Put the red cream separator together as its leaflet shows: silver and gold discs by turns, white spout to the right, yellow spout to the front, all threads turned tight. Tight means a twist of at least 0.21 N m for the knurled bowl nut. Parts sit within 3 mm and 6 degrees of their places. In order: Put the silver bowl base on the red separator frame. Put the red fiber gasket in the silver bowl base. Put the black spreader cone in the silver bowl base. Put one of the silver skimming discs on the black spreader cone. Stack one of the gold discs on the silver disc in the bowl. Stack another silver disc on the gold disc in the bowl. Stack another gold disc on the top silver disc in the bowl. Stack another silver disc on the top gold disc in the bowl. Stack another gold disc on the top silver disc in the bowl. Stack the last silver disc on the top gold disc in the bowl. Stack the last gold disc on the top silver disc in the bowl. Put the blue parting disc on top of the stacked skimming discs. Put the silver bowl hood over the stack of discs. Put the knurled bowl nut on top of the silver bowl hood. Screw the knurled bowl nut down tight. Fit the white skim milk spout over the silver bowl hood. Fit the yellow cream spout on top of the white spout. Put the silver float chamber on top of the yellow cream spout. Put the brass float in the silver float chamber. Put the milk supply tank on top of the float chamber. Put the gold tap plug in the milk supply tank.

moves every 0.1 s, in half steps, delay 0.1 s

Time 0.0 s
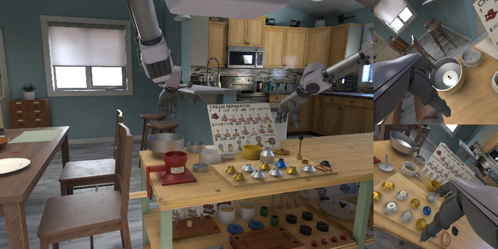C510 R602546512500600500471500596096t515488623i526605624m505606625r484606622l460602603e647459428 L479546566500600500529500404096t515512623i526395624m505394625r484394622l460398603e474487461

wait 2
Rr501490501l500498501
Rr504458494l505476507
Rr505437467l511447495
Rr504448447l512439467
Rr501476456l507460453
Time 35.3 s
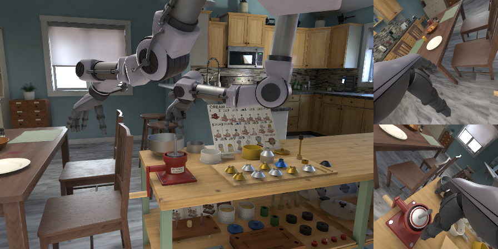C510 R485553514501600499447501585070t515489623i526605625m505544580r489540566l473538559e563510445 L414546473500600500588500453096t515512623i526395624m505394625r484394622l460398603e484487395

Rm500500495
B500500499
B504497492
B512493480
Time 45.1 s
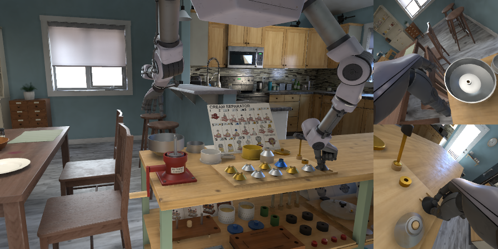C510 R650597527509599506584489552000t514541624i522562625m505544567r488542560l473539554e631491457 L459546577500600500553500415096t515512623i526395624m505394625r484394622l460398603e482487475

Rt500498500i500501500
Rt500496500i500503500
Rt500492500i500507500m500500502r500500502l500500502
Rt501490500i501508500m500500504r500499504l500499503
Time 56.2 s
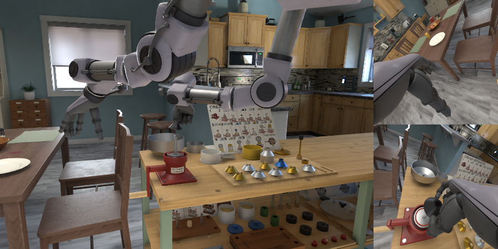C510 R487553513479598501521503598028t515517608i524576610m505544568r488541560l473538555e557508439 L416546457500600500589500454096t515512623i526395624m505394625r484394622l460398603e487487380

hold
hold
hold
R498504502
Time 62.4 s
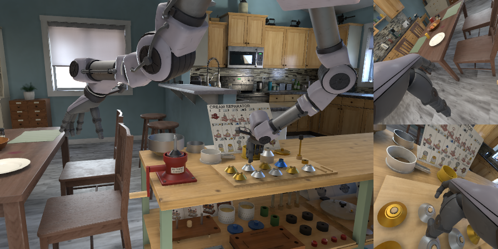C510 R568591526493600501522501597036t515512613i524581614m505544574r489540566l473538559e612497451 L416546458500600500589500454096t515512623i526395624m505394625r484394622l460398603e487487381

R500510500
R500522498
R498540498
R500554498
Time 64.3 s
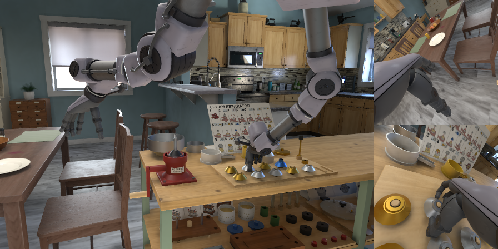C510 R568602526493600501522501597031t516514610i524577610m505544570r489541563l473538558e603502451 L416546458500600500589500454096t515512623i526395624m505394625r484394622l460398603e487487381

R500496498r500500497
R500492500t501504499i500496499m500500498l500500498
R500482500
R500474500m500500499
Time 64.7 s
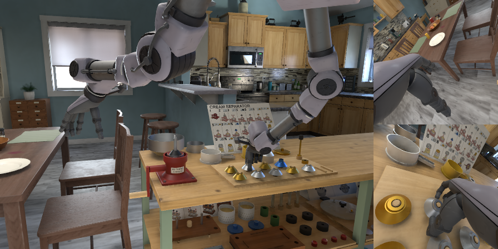C510 R568601526493600501522501597029t515516609i524576610m505544568r488541560l473538555e603502451 L416546458500600500589500454096t515512623i526395624m505394625r484394622l460398603e487487381

R500466500
R496460500
R477444497
R453432492500500502500
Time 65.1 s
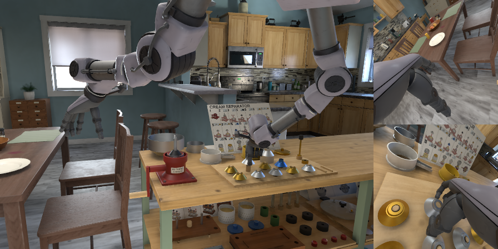C510 R567593526493600501523501597029t516516609i524576610m505544568r488541560l473538555e609499451 L416546458500600500589500454096t515512623i526395624m505394625r484394622l460398603e487487381

R424424489500500504500
R408426487501500506500
R395430485499500506500
R391434483499500504500
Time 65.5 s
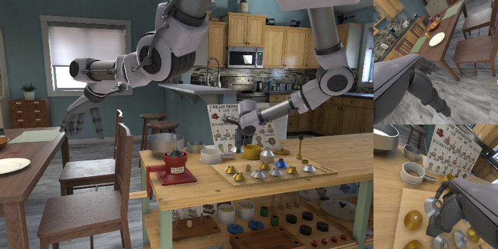C510 R551578523490600501523501597029t516516609i524576610m505544568r488541560l473538555e610499450 L416546458500600500589500454096t515512623i526395624m505394625r484394622l460398603e487487381

R389442486500500504500
R385446484501500506500
R383450482501500506500
R383454482501500506500
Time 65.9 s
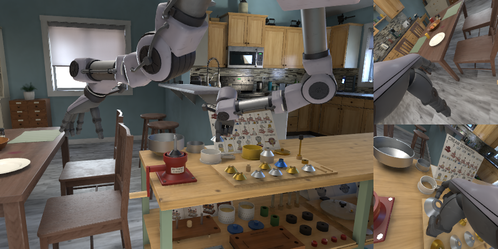C510 R528566520487599501523502597029t516516609i524576610m505544568r488541560l473538555e597505447 L416546458500600500589500454096t515512623i526395624m505394625r484394622l460398603e487487381

R379460483501500506500
R379466483499500506500
R381474483499500506500
R385482484501500506500
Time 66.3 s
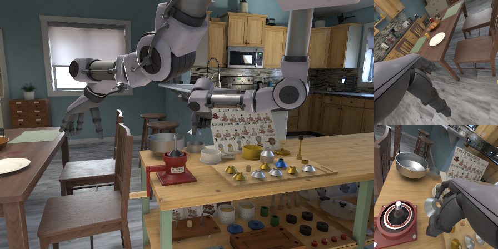C510 R504558517483598501523503597029t516516609i524576610m505544568r488541560l473538555e575509443 L416546458500600500589500454096t515512623i526395624m505394625r484394622l460398603e487487381

R405494486501500506500
R436504490
R471508496
hold
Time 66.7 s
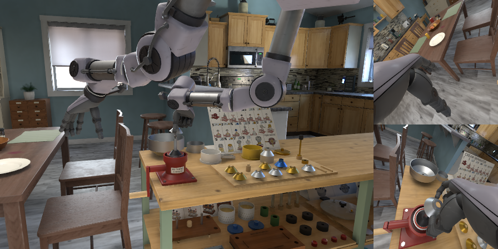C510 R486557515480598501523503597029t516516609i524576610m505544568r488541560l473538555e557508440 L416546458500600500589500454096t515512623i526395624m505394625r484394622l460398603e487487381

R500500500
hold
hold
R500504500t500504499i500496499
R498510498
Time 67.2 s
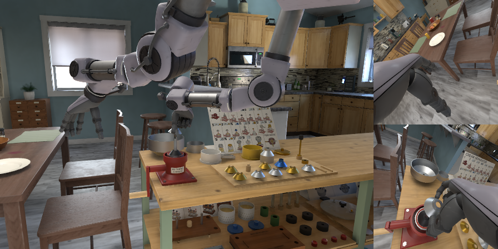C510 R486557514480598502522503597029t516516609i524576610m505544568r488541560l473538555e556508440 L416546458500600500589500454096t515512623i526395624m505394625r484394622l460398603e487487381

R498526498
R498540500
R500550500
R500550500
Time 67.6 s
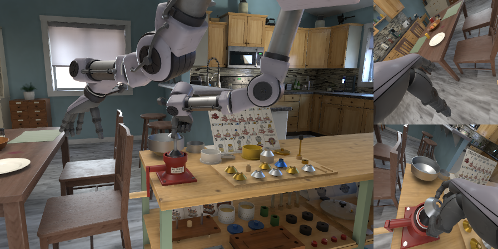C510 R485563514480598502523503597029t515517609i524576610m505544568r488541560l473538555e555508440 L416546458500600500589500454096t515512623i526395624m505394625r484394622l460398603e487487381

R502550500
R502548500
R500544500
R500542500t500503499i500497499
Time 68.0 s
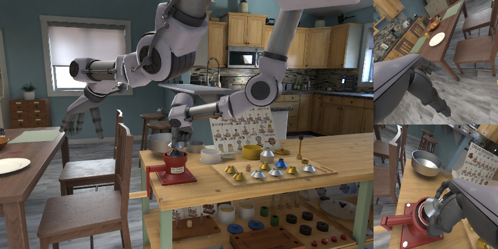C510 R485574514480598501523503597029t515516609i524576610m505544568r488541560l473538555e554508441 L416546458500600500589500454096t515512623i526395624m505394625r484394622l460398603e487487381

R500524500t500501500i500499500
R502510500t500499500i500501500
hold
Rt500499500i500501500
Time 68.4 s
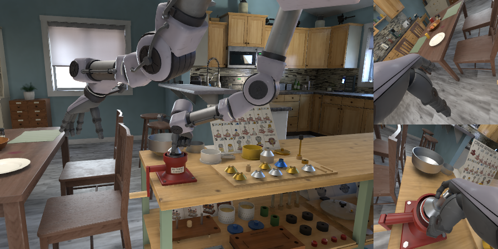C510 R485578514480598502523503597030t515516609i524577610m505544568r488541560l473538555e553507442 L416546458500600500589500454096t515512623i526395624m505394625r484394622l460398603e487487381

R500500500t500498500i500501501
Rt500496502i500504504
Rt500493507i500505507m500500502r500500502l500500501
Rt500495507i500505506m500500504r500499504l500499503
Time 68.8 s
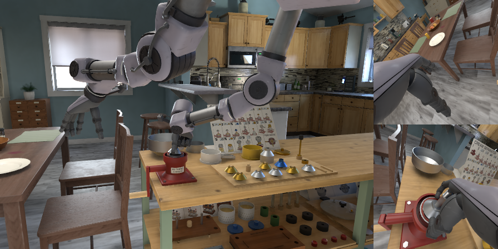C510 R485578514480598502523503597034t515513610i524580613m505544568r488541560l473538555e553507442 L416546458500600500589500454096t515512623i526395624m505394625r484394622l460398603e487487381

Rt500498504i500502503m500500505r500499504l500499504
Rt500501501m500500504r500500503
Rm500500503r500500502l500500502
hold
Rr500500501
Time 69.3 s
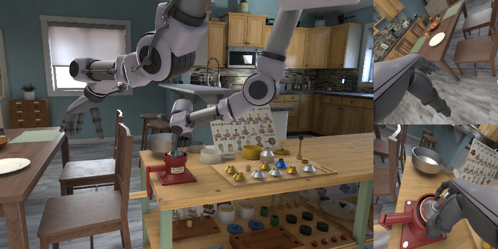C510 R485578514479598502523503597039t515510615i524583617m505544574r489540565l473537559e553507442 L416546458500600500589500454096t515512623i526395624m505394625r484394622l460398603e487487381

hold
R500498500
R500482500
R500462500
R500438500
R500420500
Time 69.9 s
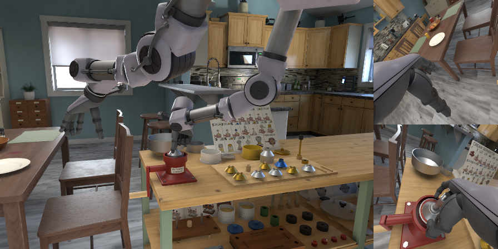C510 R485574514479598502523503597039t515510615i524583617m505544574r489540566l473537559e554508441 L416546458500600500589500454096t515512623i526395624m505394625r484394622l460398603e487487381

R498410500
R506418501t500502498i500498498
R537454503500500498500t500503500i500497500
R573498507499500494500t500508499i499491499m500500498r500500498l500500498
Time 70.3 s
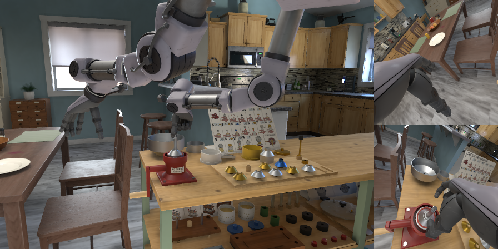C510 R486558514479598502523503597038t515510615i524583617m505544574r489540566l473537559e556508440 L416546458500600500589500454096t515512623i526395624m505394625r484394622l460398603e487487381

R602540509499500492500t500501500i500499500m500500501r500500501l500500501
R612560512499500492500t501505499i500495498m500500499r500500499l500500499
R616570512499500492500t501508498i500493497m500500497r500500497l500500498
R616572512499500492500t500510498i499490497r500500497
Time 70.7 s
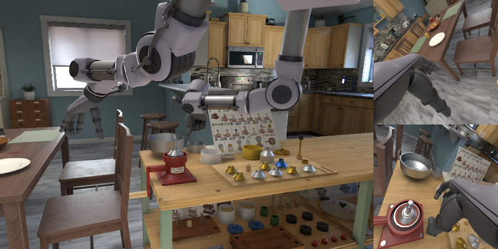C510 R504562516483599501523503597031t515515614i524578616m505544574r489540566l473537559e572509441 L416546458500600500589500454096t515512623i526395624m505394625r484394622l460398603e487487381

R614572510501500492500t500494499i501506499m500500502r500500502l500500501
R616574512501500492500t499490500i501510501
R616574510499500492500
R608568511499500494500l500500501
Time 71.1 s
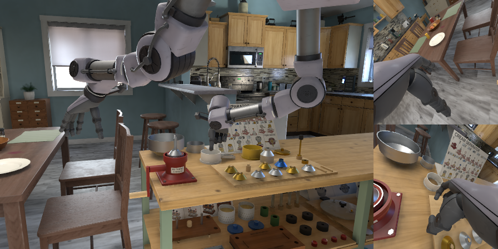C510 R528577518489599501523502597030t516516613i524578614m505543574r489540565l473537558e589507443 L416546458500600500589500454096t515512623i526395624m505394625r484394622l460398603e487487381

R586558509500500496500t500499500
R559546505500500496500
R527524503
hold
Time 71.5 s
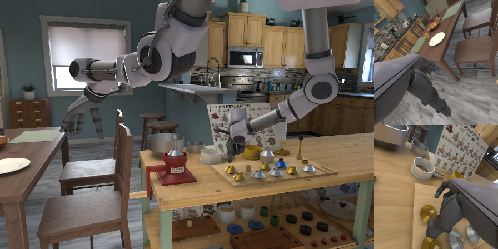C510 R546589520493600500523501597036t515512613i524581614m505544575r489540566l473537559e598505445 L416546458500600500589500454096t515512623i526395624m505394625r484394622l460398603e487487381

hold
R500500500
R500502500
R500510498
R498522498
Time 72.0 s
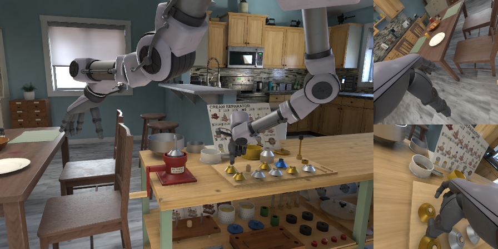C510 R547591520493600500523501597036t515512613i524581614m505544575r489540566l473537559e598505445 L416546458500600500589500454096t515512623i526395624m505394625r484394622l460398603e487487381

R498540498
R498552500
R500542500
R500522500t500502498i500498498
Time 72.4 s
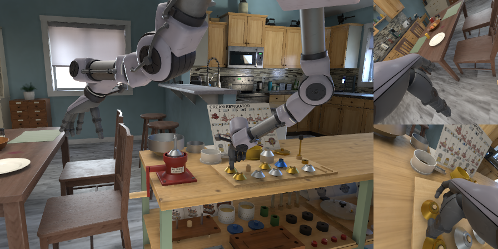C510 R547598519493600500523501597036t515512613i524581614m505544575r489540566l473537559e593506446 L416546458500600500589500454096t515512623i526395624m505394625r484394622l460398603e487487381

R502510500t501505495i500495495
R502508500t500505496
R500508500t500504497i500496497
R500508498t500500501i500499500
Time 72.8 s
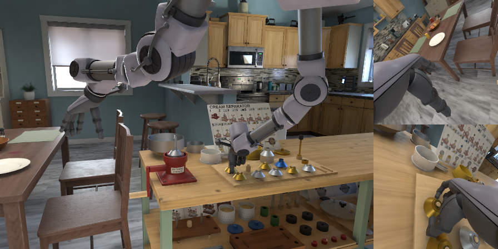C510 R547601520493600500523501597030t516515609i524577611m505544574r489540566l473537559e591507446 L416546458500600500589500454096t515512623i526395624m505394625r484394622l460398603e487487381

R500508498i500500501m500500499r500500498l500500499
Rt500500501
Rr500500498l500500498
hold
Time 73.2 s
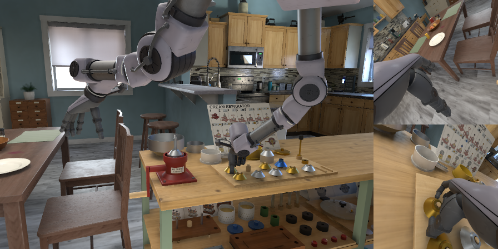C510 R547602520493600500523501597031t516514610i524577611m505544571r489540564l473537558e590507446 L416546458500600500589500454096t515512623i526395624m505394625r484394622l460398603e487487381

Rr500500499
hold
Rt500503500i500499500
R500504496t500505499i500497499m500500499r500500498l500501499
R500500496m500500497l500501498
R500496496i500496499r500501497
R500492498m500500497l500501498
R500484500
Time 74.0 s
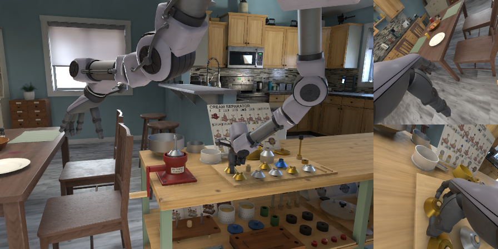C510 R547602519493600500523501597029t515516609i524577610m505544569r489541562l473538556e591507446 L416546458500600500589500454096t515512623i526395624m505394625r484394622l460398603e487487381

R500474502
R500466500
R498458500
R484442500
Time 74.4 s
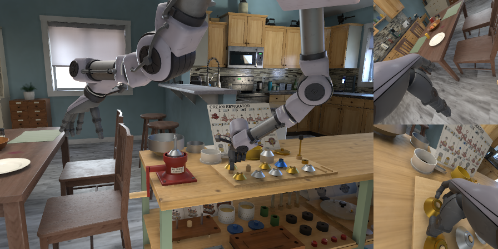C510 R547597519493600500523501597029t515516609i524577610m505544567r488541560l473539554e594506445 L416546458500600500589500454096t515512623i526395624m505394625r484394622l460398603e487487381

R466424498500500502500
R443414495500500504500
R429412493501500506500
R414414493501500506500
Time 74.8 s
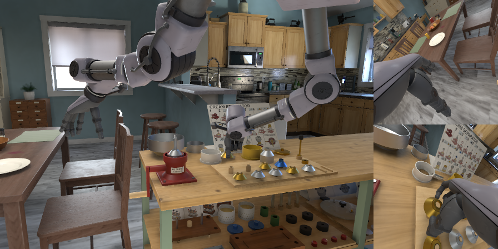C510 R541582519492600501523501597029t515516609i524576610m505544567r488541560l473539554e598505445 L416546458500600500589500454096t515512623i526395624m505394625r484394622l460398603e487487381

R406418494501500506500
R402426492501500506500
R400436490501500506500
R392444489499500506500
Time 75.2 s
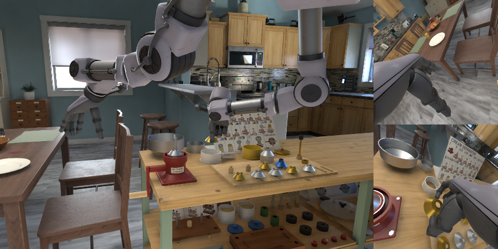C510 R522566518487599501523501597029t515516609i524576610m505544567r488541560l473539554e588508443 L416546458500600500589500454096t515512623i526395624m505394625r484394622l460398603e487487381

R388454490499500506500
R386470490501500508500
R386486490501500508500
R410504491501500506500
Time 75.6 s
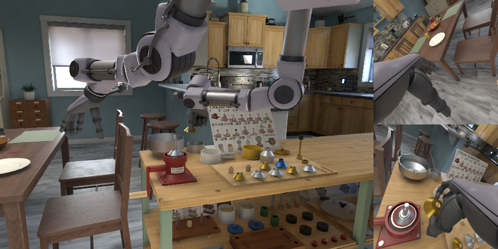C510 R500556516483598502523502597029t515516609i524576610m505544567r488541560l473539554e568509441 L416546458500600500589500454096t515512623i526395624m505394625r484394622l460398603e487487381

R443514495500500504500
R475514497
hold
hold
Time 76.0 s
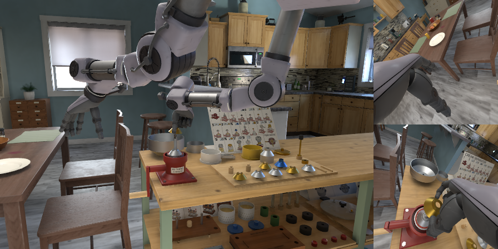C510 R486557514480598502523503597029t515516609i524576610m505544567r488541560l473539554e556508440 L416546458500600500589500454096t515512623i526395624m505394625r484394622l460398603e487487381

hold
hold
hold
R500504500
R500512500
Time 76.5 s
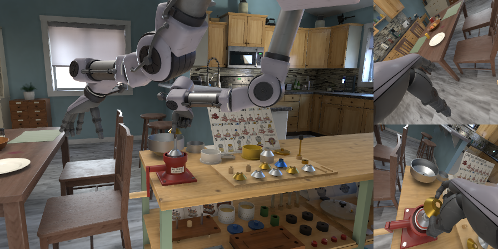C510 R486557514480598502523503597029t515516609i524576610m505544567r488541560l473539554e556508440 L416546458500600500589500454096t515512623i526395624m505394625r484394622l460398603e487487381

R500526498t502503499r500500499
R500538498
R500546500
R500548500
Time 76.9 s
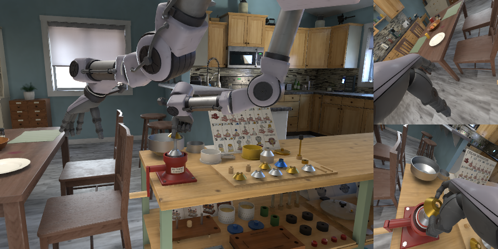C510 R486563514480598502523503597029t516516609i524576610m505544567r488541559l473539554e555508440 L416546458500600500589500454096t515512623i526395624m505394625r484394622l460398603e487487381

R500546500
R500548500
R500546500
R500540500t500503500i500498500
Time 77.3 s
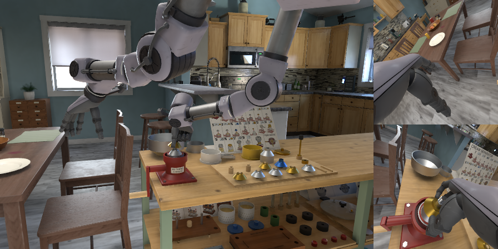C510 R486574514480598502523503597029t517516609i524576610m505544567r488541559l473539554e554508441 L416546458500600500589500454096t515512623i526395624m505394625r484394622l460398603e487487381

R500524500t500501500i500499500
Rt500500501i500500501
Rt500499501i500501501
Rt500499502i500501502
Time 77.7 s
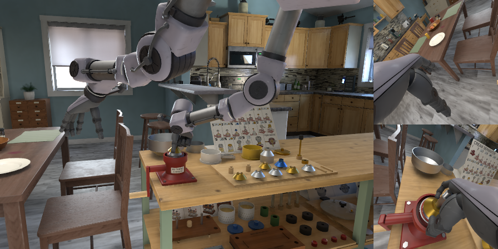C510 R486578514480598502523503597030t516516609i524577611m505544567r488541559l473539554e553507442 L416546458500600500589500454096t515512623i526395624m505394625r484394622l460398603e487487381

Rt500498502i500502502
Rt500497505i500503505
hold
Rt500498503i500502503m500500501r500500501l500500501
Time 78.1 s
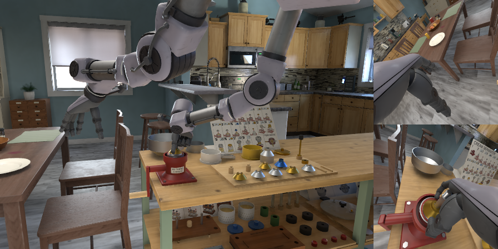C510 R486578514480598502523503597034t516513613i524580615m505544567r488541559l473539554e553507442 L416546458500600500589500454096t515512623i526395624m505394625r484394622l460398603e487487381

Rt500498501m500500504r500499504l500499503
Rt499498501i500501500m500500505r500499505l500499504
Ri500501500m500500505r500499505
Rt499499500l500499502
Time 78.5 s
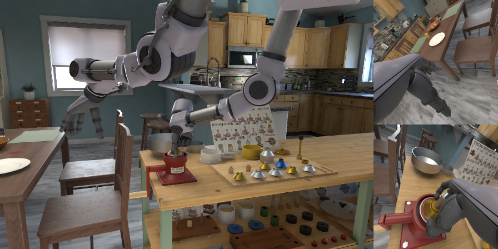C510 R486578514480598502523503597037t516511616i524582617m505544572r489540563l473538558e553507442 L416546458500600500589500454096t515512623i526395624m505394625r484394622l460398603e487487381

Ri500501500
Rm500500501r500500501
R500498500
R500482500
R500464500
R500438500
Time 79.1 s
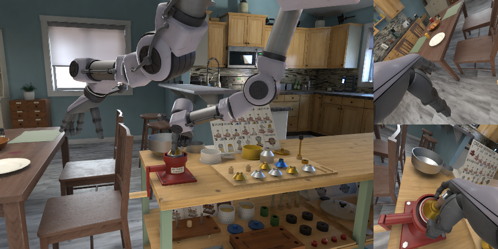C510 R486576514480598502523503597038t515510615i524583617m505544574r489540566l473537559e553507442 L416546458500600500589500454096t515512623i526395624m505394625r484394622l460398603e487487381

R500422500
R498412500
R506418499t500502498i500498498
R536450497t501504500i500496500
